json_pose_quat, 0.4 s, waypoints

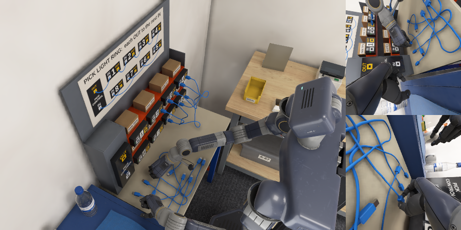R 584 75 34, 57 -5 -82, 9 100 0, 1, tips 14 36 124, 16 61 126, 7 43 67, -10 40 59, -21 40 54. L 501 298 141, 63 33 -71, -47 88 -1, 14, tips 15 -26 124, 15 -67 126, 6 -43 74, -10 -40 66, -22 -39 59. Base. Camera 194 637 1280, 30 -58 -76, -89 -46 1
{"right": {"position": [0.584, 0.075, 0.034], "rotation": [0.299, 0.045, 0.953, -0.012], "gripper": 0.001, "thumb": [0.014, 0.036, 0.124], "index": [0.016, 0.061, 0.126], "middle": [0.007, 0.043, 0.067], "ring": [-0.010, 0.040, 0.059], "little": [-0.021, 0.040, 0.054]}, "left": {"position": [0.501, 0.298, 0.141], "rotation": [0.373, -0.227, 0.895, 0.091], "gripper": 0.014, "thumb": [0.015, -0.026, 0.124], "index": [0.015, -0.067, 0.126], "middle": [0.006, -0.043, 0.074], "ring": [-0.010, -0.040, 0.066], "little": [-0.022, -0.039, 0.059]}, "base": [0.000, 0.000, 0.000]}

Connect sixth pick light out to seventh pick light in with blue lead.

{"right": {"position": [0.571, 0.045, 0.044], "rotation": [0.294, 0.180, 0.937, -0.056], "thumb": [0.018, 0.055, 0.117], "index": [0.019, 0.040, 0.118], "middle": [0.007, 0.044, 0.064], "ring": [-0.010, 0.041, 0.056], "little": [-0.021, 0.040, 0.051]}, "left": {"thumb": [0.015, -0.026, 0.125], "ring": [-0.010, -0.041, 0.066], "little": [-0.021, -0.039, 0.059]}}
